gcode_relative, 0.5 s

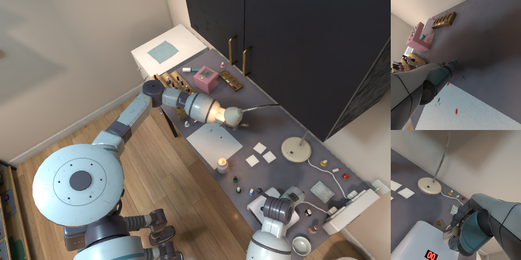R 787 -183 189, -1 0 -100, 97 23 -1, 24, tips 22 36 153, 34 80 155, 9 80 154. L 697 354 15, -33 -14 -93, -19 -96 22, 35, tips 72 -128 92, 37 -177 120, 6 -189 126. Base. Camera 473 -366 1339, 5 53 -85, 93 -33 -16

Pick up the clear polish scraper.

T1 G91 G1 X0.0 Y0.0 Z0.0 A0.0 B0.0 C0.0 S8.2
T2 G91 G1 X39.6 Y20.4 Z-0.4 A0.1 B0.1 C19.3 S34.4
T2 M100 (middle) -0.5 0.9 1.6
